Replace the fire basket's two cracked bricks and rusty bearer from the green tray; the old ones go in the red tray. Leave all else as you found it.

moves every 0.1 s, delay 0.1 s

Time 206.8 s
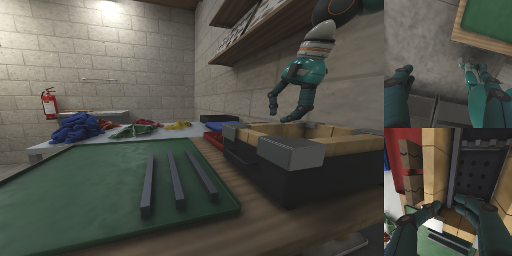C512 R561508344486594533541535416026t500478645i512521647m488521647e625444278 L396476232500600500590500543126t500575645i512426647m488426647e380445163 E474512

R438499491495475497500
R439500491495474496500e464519550
R438501491495473495500
R437501492496472495500
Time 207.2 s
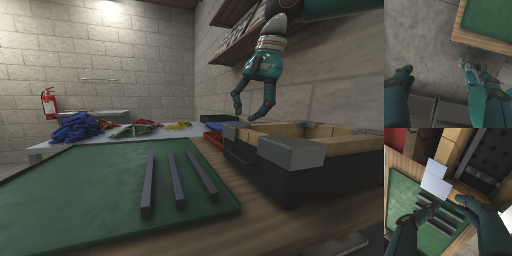C512 R533508340482597518571525435026t500478645i512521647m488521647e613453300 L396476232500600500590500543126t500575645i512426647m488426647e380445163 E474512

R438504492496472495500
R438505491497472494500
R438509490498473494500
R438513490499474494500
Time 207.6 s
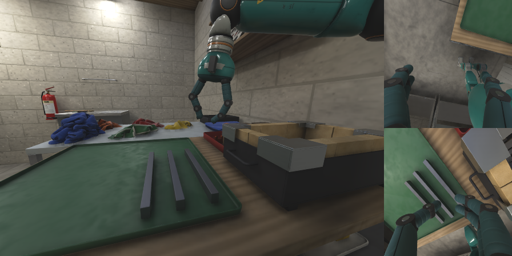C512 R506509335486599505594515470026t500478645i512521647m488521647e587461318 L396477232500600500590500543126t500575645i512426647m488426647e380445163 E474512

R441519491499476494500e433509513
R444525491500477494500
R454534493501480495500
R466541494501483496500
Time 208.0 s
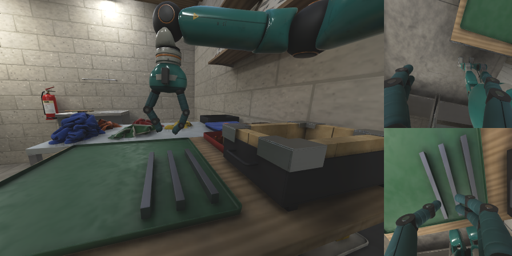C512 R480517331495600500600505507026t500478645i512521647m488521647e557466325 L396477232500600500590500543126t500575645i512426647m488426647e381445163 E474512

R481535497501488498500
R492525499500493499500
R498512500
hold
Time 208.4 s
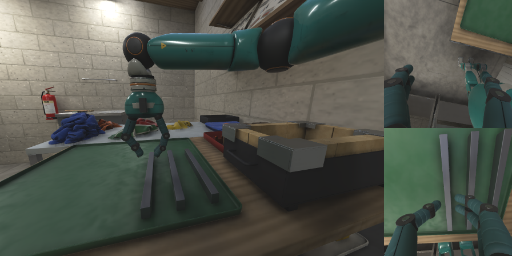C512 R470532329500600500596500526026t500478645i512521647m488521647e545474324 L396477232500600500590500543126t500575645i512426647m488426647e381445163 E474512

hold
hold
R500508500t500498500i500501500m500501500
R501516499
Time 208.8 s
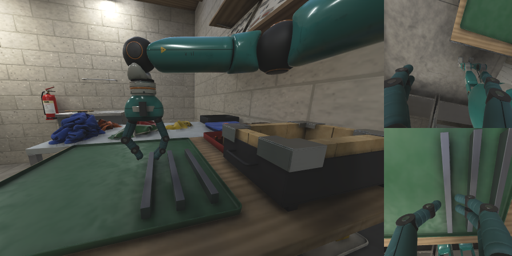C512 R470533330500600500596500527026t500478645i512521647m488521647e545474324 L396477232500600500590500543126t500575645i512426647m488426647e381445163 E474512

R501523499t500499500
R500525499501500501500
R500521499
R500513500m500500499
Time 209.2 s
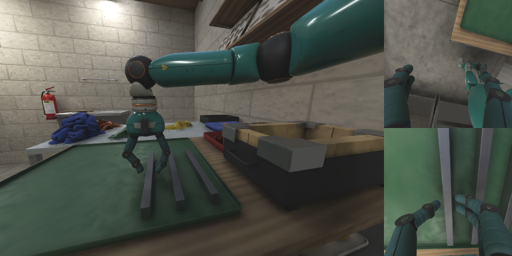C512 R470543329500600501596500527028t500477646i512522647m488522647e545479324 L396477232500600500590500543126t500575645i512426647m488426647e381445163 E474512

R500506500
hold
hold
Rt500504500i500495500m500496500
Rt500505500i500494499
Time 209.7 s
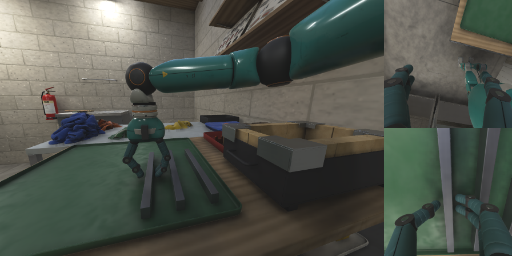C512 R470546329499600501596500526028t500477645i512522647m488522646e545481323 L396477232500600500590500543126t500575645i512426647m488426647e381445163 E474512

Rt500505500i500494499m500496500
Rt500505500i500494500m500496500
Rt500505500m500496500
Rt500505500i500501500m500496500
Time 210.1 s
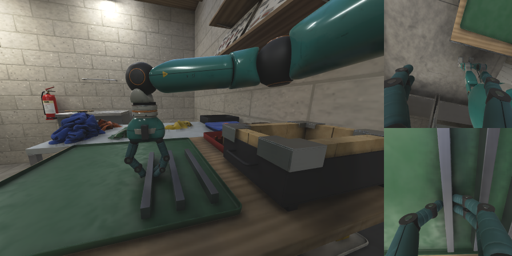C512 R470546329499600501596500526016t500483646i512515647m488517646e545481323 L396477232500600500590500543126t500575645i512426647m488426647e381445163 E474512

Rt500500499m500496500
Rt500507498i500493498m500496499
Rt500520491i500482494m500486494
Rt500531482i500474488m500477488
Rt500533479i500472486m500474487
R500499500
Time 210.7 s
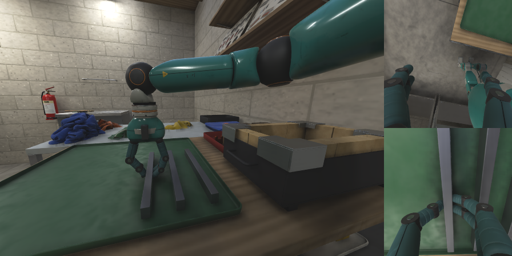C512 R470546329499600501596500526011t500486645i512514647m488514646e545481323 L396477232500600500590500543126t500575645i512426647m488426647e381445163 E474512

R500494500
R500487500t500532480
R500476500500501500500m500474487
R501466500500503500500
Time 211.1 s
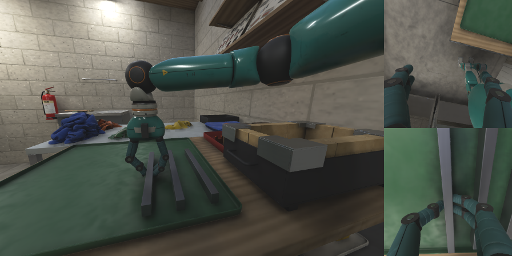C512 R470544329500600501596500526010t500487645i512514647m488514646e545480323 L396477232500600500590500543126t500575645i512426647m488426647e381445163 E474512

R506453500500508499500
R512445500500513497500
R522445502501517496500
R532450503500519496500
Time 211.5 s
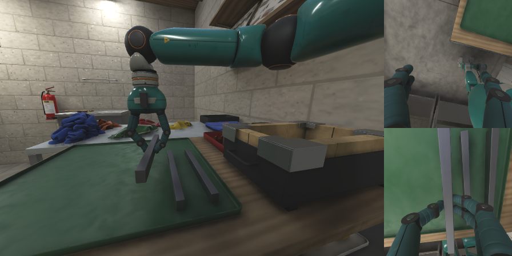C512 R473525329502600501599498515010t500487645i512514647m488514646e547470324 L396477232500600500590500543126t500575645i512426647m488426647e381445163 E474512

R542457504499521496500
R550465505499522495500
R554474505499523495500e542475494
R556480505499524495500e546475490
